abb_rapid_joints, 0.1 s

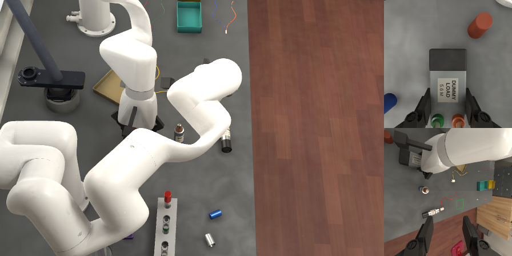R joints 93 -64 -64 134 -26 69 -132, 395 -161 1073, -14 53 -84, 3 85 53, 52. L joints 70 19 -1 133 27 18 -57, 232 -135 836, -5 -25 -97, -98 20 0, 53. Camera 339 -1096 2207, 3 59 -81, 100 3 6
T_ROB_R: MoveAbsJ [93.4,-64.1,-63.6,134.2,-26.5,69.0,-132.2], vmax, fine, tool0;
T_ROB_R: g_MoveTo 52.0;
T_ROB_L: MoveAbsJ [70.5,18.7,-0.9,132.9,27.2,17.6,-57.3], vmax, fine, tool0;
T_ROB_L: g_MoveTo 53.3;

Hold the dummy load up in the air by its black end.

T_ROB_R: MoveAbsJ [93.7,-65.5,-64.7,135.8,-26.1,66.6,-132.4], vmax, fine, tool0;
T_ROB_L: MoveAbsJ [67.4,10.6,1.0,137.5,32.2,18.4,-60.8], vmax, fine, tool0;
T_ROB_L: g_MoveTo 43.7;
